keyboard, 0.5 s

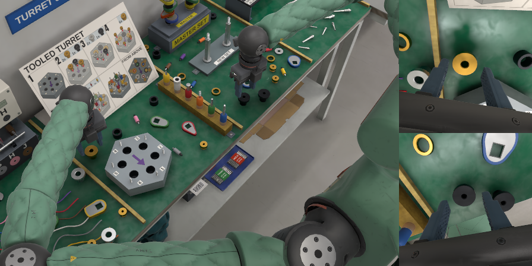R 167 1131 979, 0 100 0, 80 0 61, 50. L -303 1143 760, -1 100 0, 80 1 60, 50. Base. Camera 1198, 1 82 58, 100 -2 0

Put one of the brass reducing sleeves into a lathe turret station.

R> r1 L> f10 s1 x40
